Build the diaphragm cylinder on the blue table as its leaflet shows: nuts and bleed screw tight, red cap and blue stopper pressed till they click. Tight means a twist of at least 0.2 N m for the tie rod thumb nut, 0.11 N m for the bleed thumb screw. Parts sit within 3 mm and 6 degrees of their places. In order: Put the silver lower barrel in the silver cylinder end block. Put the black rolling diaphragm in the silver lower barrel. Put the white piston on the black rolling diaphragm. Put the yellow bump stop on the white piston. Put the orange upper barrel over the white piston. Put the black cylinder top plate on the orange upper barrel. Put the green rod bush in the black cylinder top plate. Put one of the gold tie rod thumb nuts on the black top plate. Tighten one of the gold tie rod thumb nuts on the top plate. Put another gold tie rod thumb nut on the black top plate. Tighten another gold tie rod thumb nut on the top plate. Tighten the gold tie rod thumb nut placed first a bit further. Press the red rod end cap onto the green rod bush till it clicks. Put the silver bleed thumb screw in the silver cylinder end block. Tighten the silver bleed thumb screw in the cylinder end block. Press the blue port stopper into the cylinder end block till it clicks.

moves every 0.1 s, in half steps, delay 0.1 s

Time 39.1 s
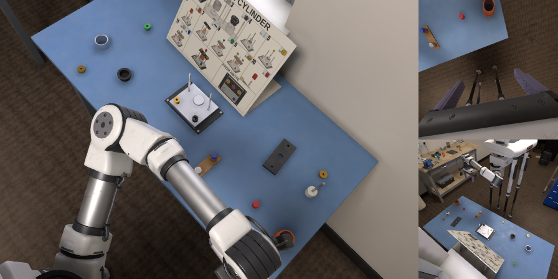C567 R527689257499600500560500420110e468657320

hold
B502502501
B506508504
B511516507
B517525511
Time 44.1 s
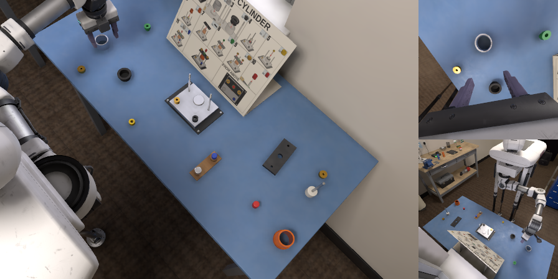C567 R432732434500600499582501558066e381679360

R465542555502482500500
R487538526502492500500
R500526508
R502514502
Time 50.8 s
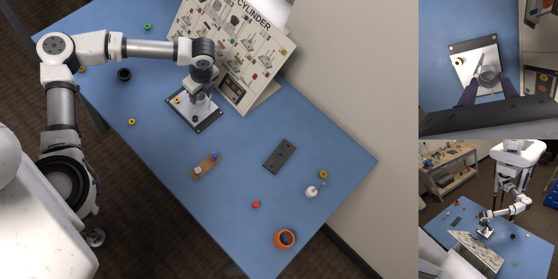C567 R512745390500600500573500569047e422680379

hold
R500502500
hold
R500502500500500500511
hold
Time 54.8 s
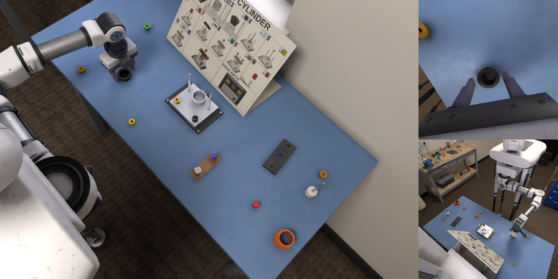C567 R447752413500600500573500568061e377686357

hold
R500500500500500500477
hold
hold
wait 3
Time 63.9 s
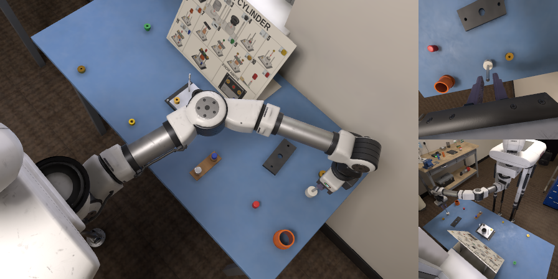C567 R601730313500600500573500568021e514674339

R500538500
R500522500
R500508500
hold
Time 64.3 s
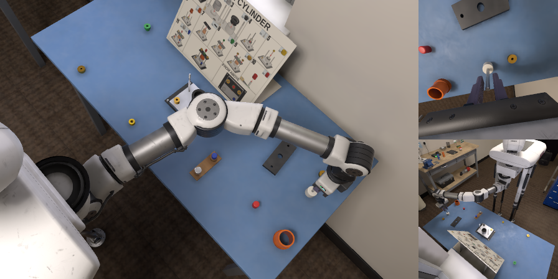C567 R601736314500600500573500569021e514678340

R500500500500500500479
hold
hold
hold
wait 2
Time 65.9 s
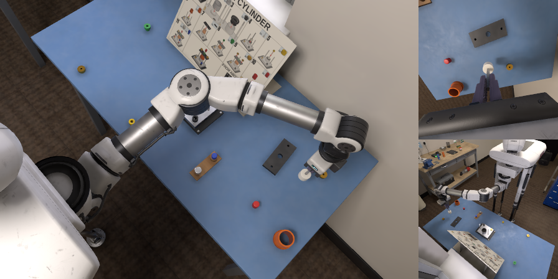C567 R589719324501600500573499569007e502668352

R412476574
R412476576
R412476576
R414478576
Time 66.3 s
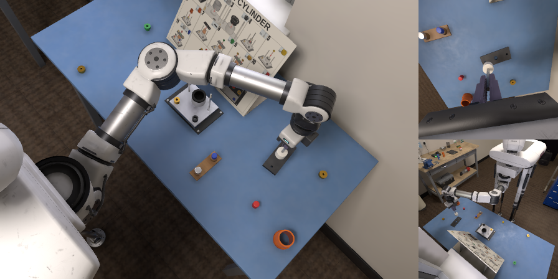C567 R571714339500600500573500569007e484664365

R414478574
R414476574
R412476574
R414476576502500500500
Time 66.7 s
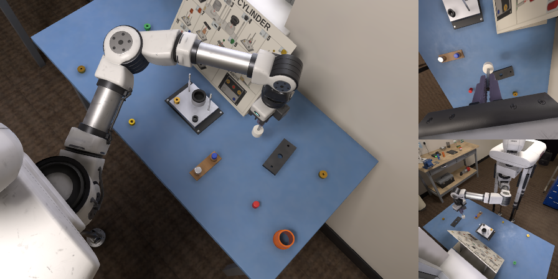C567 R553710354500600499573500569007e464662373

R414476574
R414476574
R412476574
R414478574
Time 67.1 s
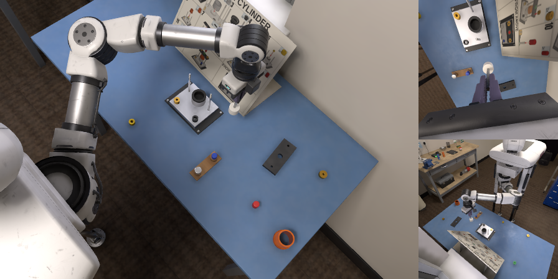C567 R535705370501600500573499568007e445661376

R414482574
R418492570
R435532556
R459568535
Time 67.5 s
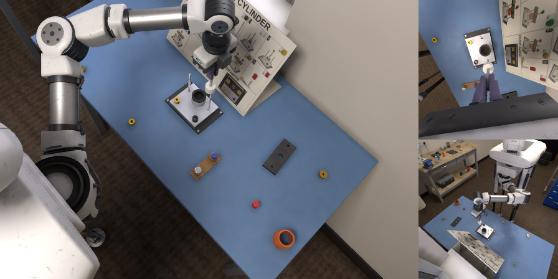C567 R517701385501600500573500569007e428662376

R482574516
R496552506
R500528500
R500514500
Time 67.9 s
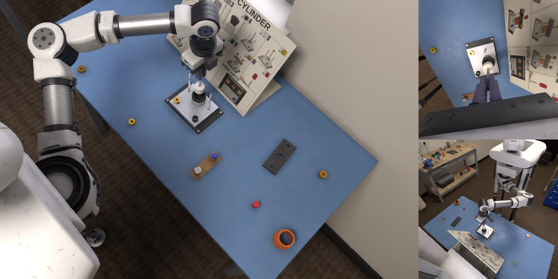C567 R511714389500600500573500568007e422669377

R500506500
hold
hold
hold
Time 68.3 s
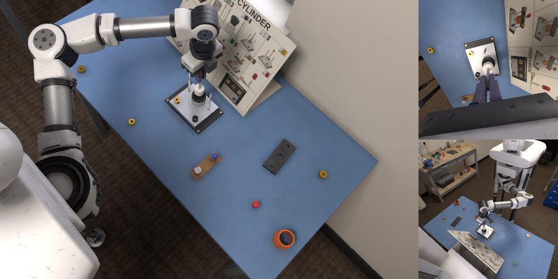C567 R511716389500600500573500568007e422670377

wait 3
R500514502
R500526502
R500532502
R502526500
R502522500
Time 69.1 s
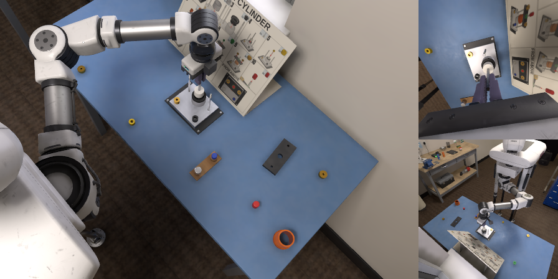C567 R511720390500600500573500568007e422672378

R500518500
R500518500
R500516500
R500516500
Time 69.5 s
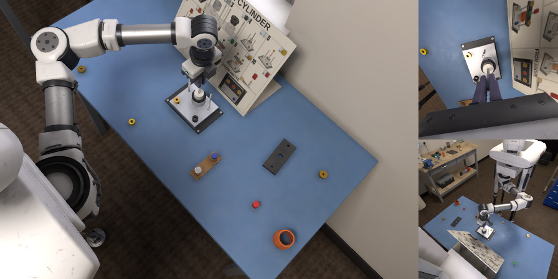C567 R512724390500600500573500568007e422674378

R500516500
hold
hold
R500504500500498502513
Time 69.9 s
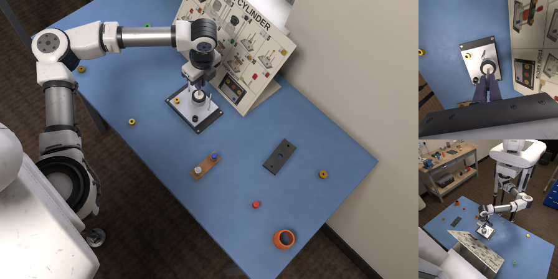C567 R512727390500600500573500568007e422675378

hold
R500504500500500500500
hold
hold
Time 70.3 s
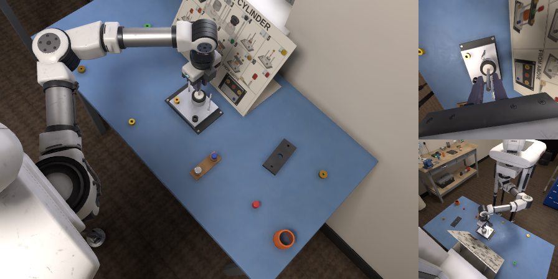C567 R512727390500600500573500569020e422675379

hold
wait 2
R500480500
R498456500
R492430498
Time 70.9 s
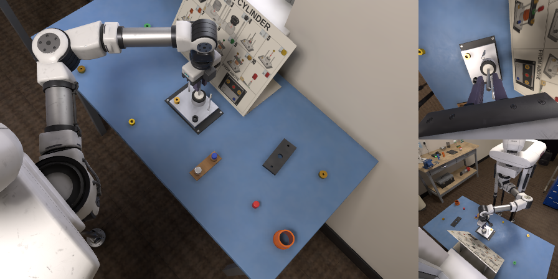C567 R512726390500600500573500569020e422675378

R480422492500500500504
R452456483
R425506474500500502508
R413542470e412530480
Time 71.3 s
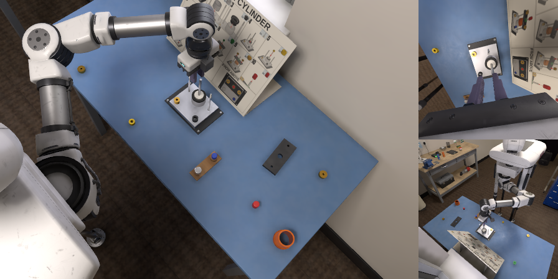C567 R507713388500600500573500569020e418669376

R413552468500500500511e411538476
R415556468
R413556470500500500503
R413556470
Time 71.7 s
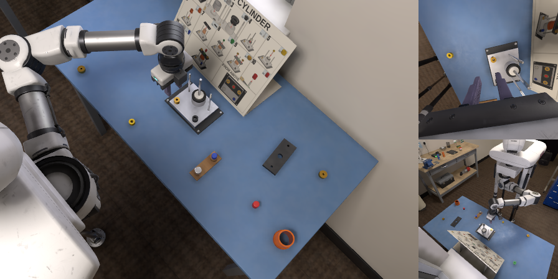C567 R489723381500600500573500569032e400675371

R415556470500500502504
R415556470
R415556470498500500503
R421558472498500500500
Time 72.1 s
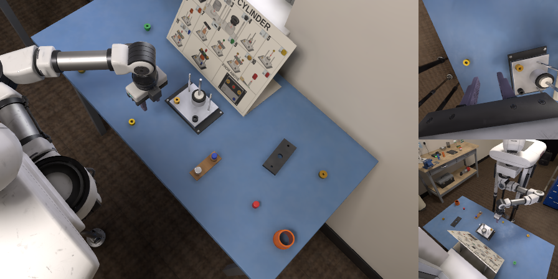C567 R472735375500600501573500569039e382682361

R431560476
R458554483
R480540492
R496524500
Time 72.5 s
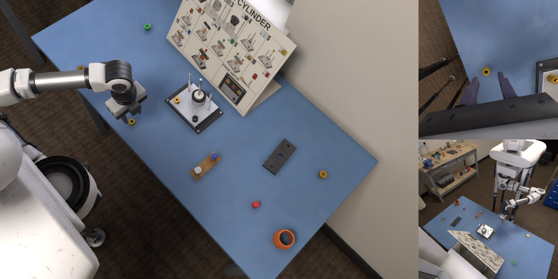C567 R458746370500600500573500569042e369689349

R498512500
R500506500
hold
hold
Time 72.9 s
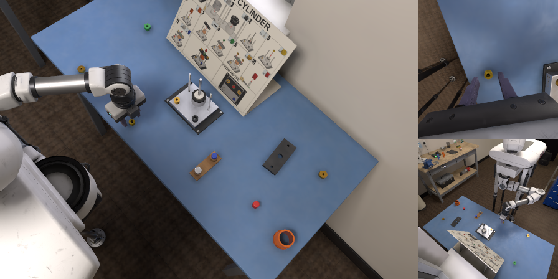C567 R457750370500600500573500569042e369691348

hold
hold
R500510502500500500491
R500522502
R500528502
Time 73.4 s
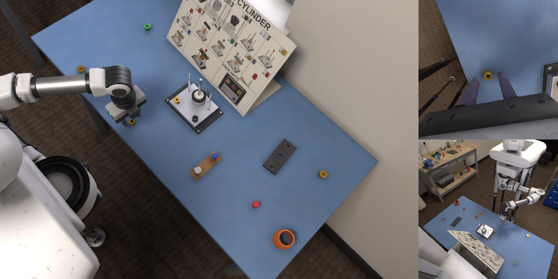C567 R457751370500600500573500569042e369691349

R500524500
R500516500
hold
hold
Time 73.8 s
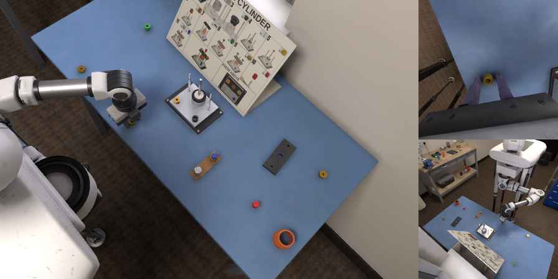C567 R457756370500600500573500569033e369694349

R500500500500500500481
hold
hold
hold
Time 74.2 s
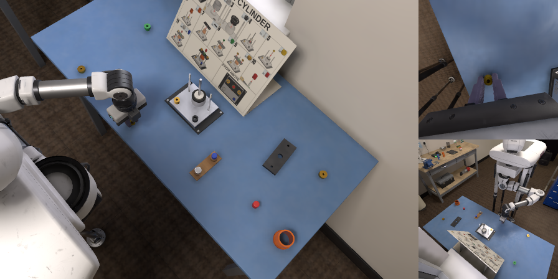C567 R457756370500600500573500569018e369694349

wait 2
R508478502
R518456506500498500500
R542436515500496500500
R565430522500494500500
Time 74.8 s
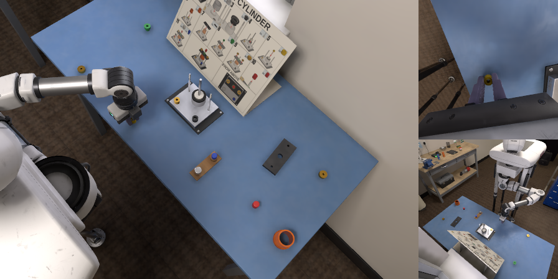C567 R459751370500600500572500569017e370691350

R579428528500494500500e574464566
R581428530500494500500e579464562
R583428530500494500500e579464556
R583428528500494500500
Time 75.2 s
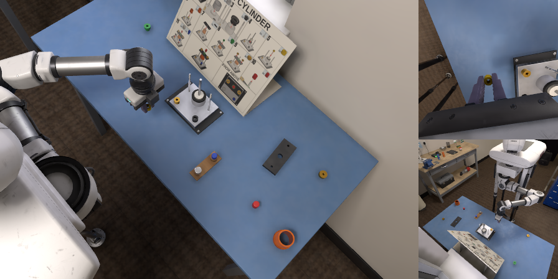C567 R473737376500600500569501572017e384684363

R583430528500494498500
R583430528500494498500
R583428530
R583430530502496500500
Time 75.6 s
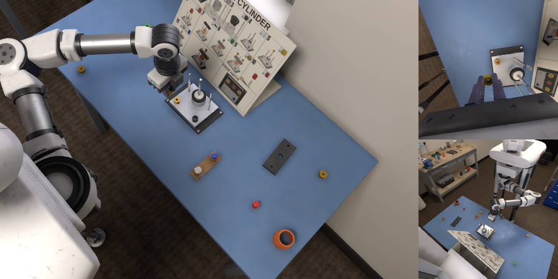C567 R491722382500600499566500575017e401675372

R581430530502494500500
R577438526500494500500
R554468519500496500500
R530502511
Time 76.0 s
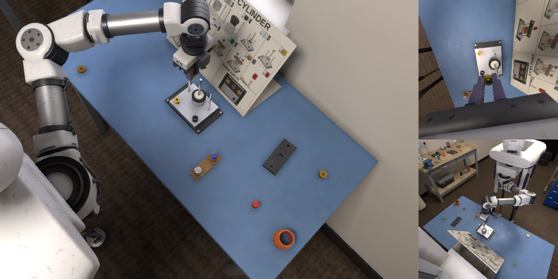C567 R507708388500600500563501577017e419667376

R510516506
R504512504
hold
R502502500
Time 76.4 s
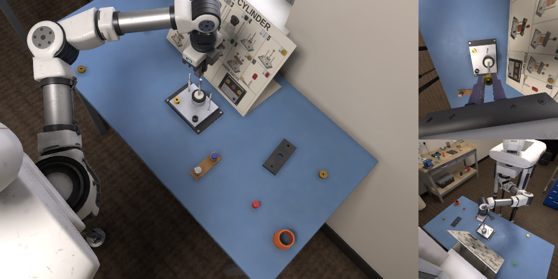C567 R511709390500600500563500578017e423667377

R500500500500498500500
hold
R500500500
hold
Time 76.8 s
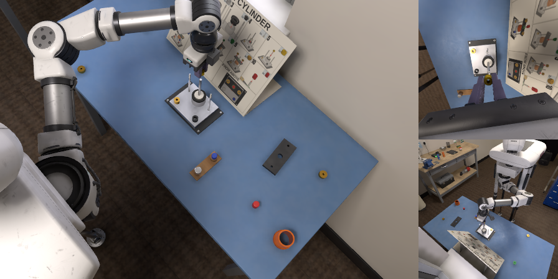C567 R511709390500600500562500578017e423667377

hold
R502514500
R502530498
R502538498500502498500
R500534500500506498500
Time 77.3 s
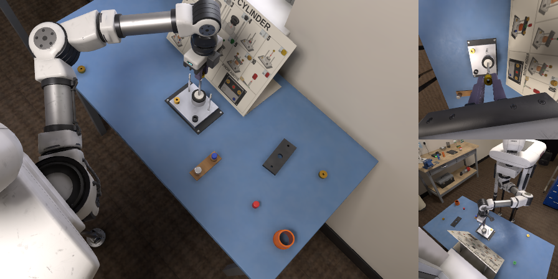C567 R512713390500600500562500578017e423668377

R500522500500514500500
R500512500500522500500
R500508500500528500500
R498506500500530500500
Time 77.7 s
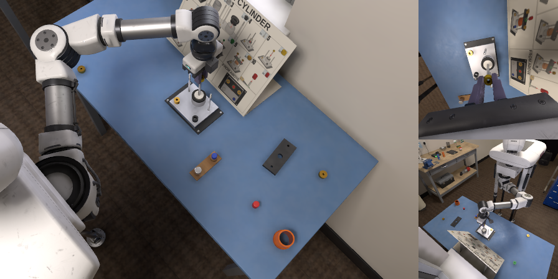C567 R512717390500600500571500571017e423671378

R498506500500526500500
R500504500500518500500
hold
hold
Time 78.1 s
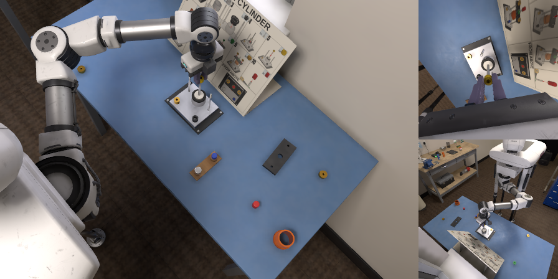C567 R512718390500600500581500558017e422673378

hold
R500522500
R500546500
R500564500
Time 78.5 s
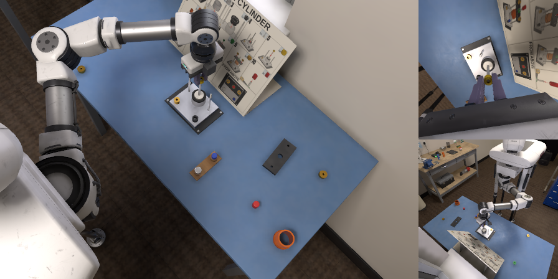C567 R512721390500600500581500558017e422674378

R500568500
R500568500
R500560500
R500542500
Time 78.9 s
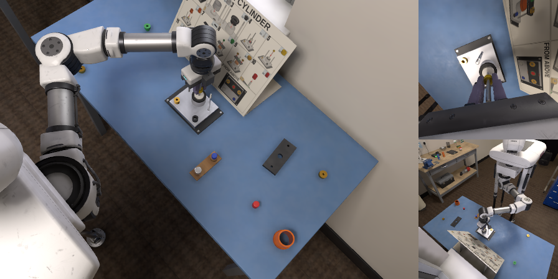C567 R512735390500600500581500558018e422680379

R500526500
hold
R500504500
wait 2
R500504500500500500510
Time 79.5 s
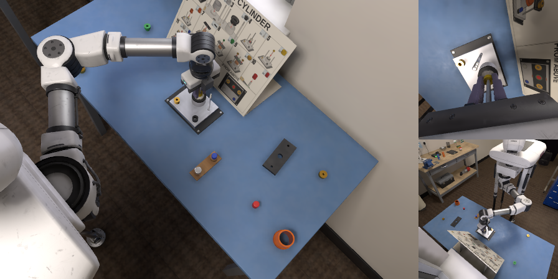C567 R512739390500600500581500558019e421683379

hold
hold
hold
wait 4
R500480500
